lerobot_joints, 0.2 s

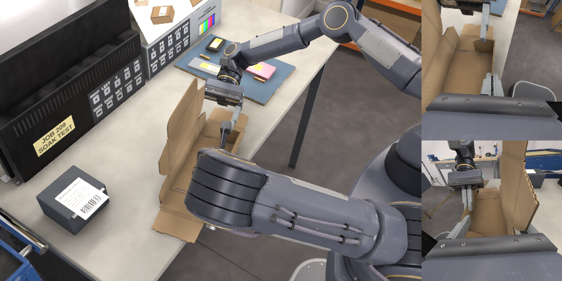R joints 15 77 18 52 29 77 59, 583 -28 79, -22 92 -34, 97 24 1, 97. L joints 23 55 27 106 14 15 80, 484 40 45, 17 -69 -71, -97 -23 -1, 3. Torso joints 581. Base. Camera 167 661 875, 35 -58 -74, -84 -55 3
{"right_j1.pos": 14.8, "right_j2.pos": 76.9, "right_j3.pos": 17.8, "right_j4.pos": 52.1, "right_j5.pos": 29.0, "right_j6.pos": 77.0, "right_j7.pos": 58.5, "right_grip.pos": 88, "left_j1.pos": 23.3, "left_j2.pos": 55.3, "left_j3.pos": 26.7, "left_j4.pos": 106.1, "left_j5.pos": 13.6, "left_j6.pos": 15.1, "left_j7.pos": 79.6, "left_grip.pos": 2, "t1.pos": 580.9, "forward.pos": 0.0, "left.pos": 0.0, "turn_left.pos": 0.0}

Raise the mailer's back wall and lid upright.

{"right_j1.pos": 14.6, "right_j2.pos": 78.5, "right_j3.pos": 17.4, "right_j4.pos": 50.3, "right_j5.pos": 28.7, "right_j6.pos": 77.7, "right_j7.pos": 58.8, "right_grip.pos": 88, "left_j1.pos": 22.8, "left_j2.pos": 55.1, "left_j3.pos": 26.2, "left_j4.pos": 106.1, "left_j5.pos": 13.7, "left_j6.pos": 14.4, "left_j7.pos": 79.9, "left_grip.pos": 0, "t1.pos": 580.7, "forward.pos": 0.1, "left.pos": 0.1, "turn_left.pos": 0.0}
